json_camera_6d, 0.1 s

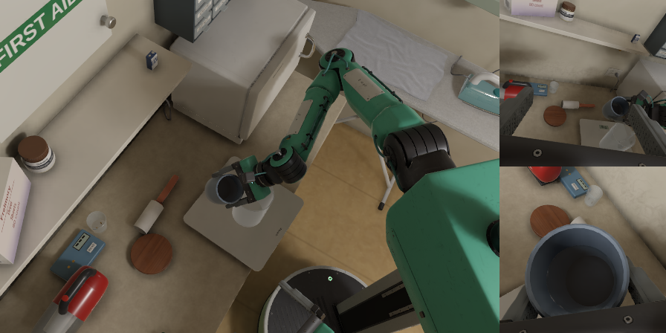R -70 63 1219, -80 32 52, -41 -91 -7, 81. L 23 259 794, -68 -48 55, 69 -68 25, 110. Camera 1399, 13 -45 -88
{"right": {"position": [-0.070, 0.063, 1.219], "rotation": [-0.449, 0.263, -0.854, -0.407, -0.911, -0.066], "gripper": 0.081}, "left": {"position": [0.023, 0.259, 0.794], "rotation": [-0.256, -0.544, -0.799, 0.685, -0.685, 0.247], "gripper": 0.110}}

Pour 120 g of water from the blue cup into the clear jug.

{"right": {"position": [-0.065, 0.032, 1.241], "rotation": [-0.427, 0.317, -0.847, -0.388, -0.910, -0.145], "gripper": 0.070}, "left": {"position": [0.024, 0.259, 0.794], "rotation": [-0.254, -0.544, -0.800, 0.685, -0.685, 0.248], "gripper": 0.110}}
